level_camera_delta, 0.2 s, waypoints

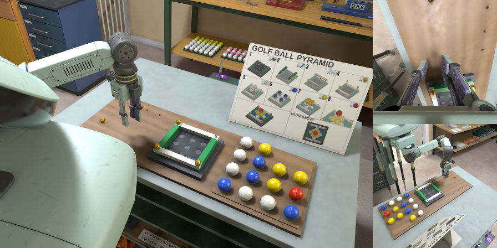R -160 601 745, 0 100 0, 62 0 78, 33. Base. Camera 703, 3 64 77, 100 -4 0

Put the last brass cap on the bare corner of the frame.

R455506532500500501500 B500500500
